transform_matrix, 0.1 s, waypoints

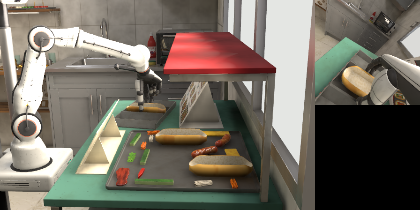R 515 338 56, 0 0 -100, 19 98 0, 96, tips 22 8 176, 34 126 178, 9 125 178, -14 58 90, -31 56 82. Base. Camera 720 -1406 540, -8 96 -27, 100 8 -2
matrix: -0.981 0.193 -0.001 0.515 0.193 0.981 0.002 0.338 0.002 0.002 -1.000 0.056; gripper: 0.096; thumb: 0.022 0.008 0.176; index: 0.034 0.126 0.178; middle: 0.009 0.125 0.178; ring: -0.014 0.058 0.090; little: -0.031 0.056 0.082
base: 0.000 0.000 0.000

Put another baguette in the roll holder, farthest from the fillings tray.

matrix: -0.978 0.207 -0.004 0.516 0.207 0.978 -0.009 0.328 0.002 -0.010 -1.000 0.076; gripper: 0.106; thumb: 0.021 0.004 0.176; index: 0.034 0.130 0.178; middle: 0.009 0.129 0.178; ring: -0.014 0.057 0.094; little: -0.031 0.056 0.084
